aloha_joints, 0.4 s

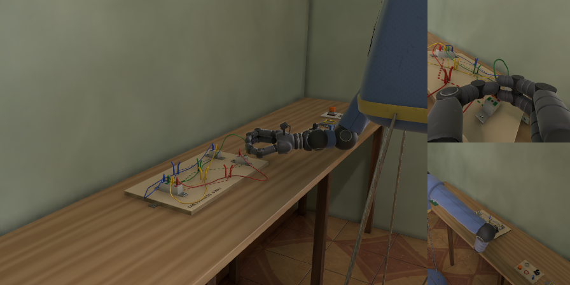R joints 39 63 -107 99 55 4 134, 684 -346 92, 87 49 -8, 49 -83 28, 0, tips 0 -12 158, 15 5 159, -15 8 160. Torso joints 898. Base. Camera -66 1033 604, 52 -80 -31, -84 -54 0
[0.688, 1.107, -1.866, 1.732, 0.959, 0.068, 2.345, 0.00, 0.000, -0.012, 0.158, 0.015, 0.005, 0.159, -0.015, 0.008, 0.160, 0.898, 0.000, 0.000, 0.000]

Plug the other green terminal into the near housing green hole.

[0.696, 1.082, -1.884, 1.699, 0.972, 0.067, 2.359, 0.00, 0.000, -0.007, 0.155, 0.015, 0.003, 0.158, -0.015, 0.004, 0.158, 0.897, 0.000, 0.000, -0.001]
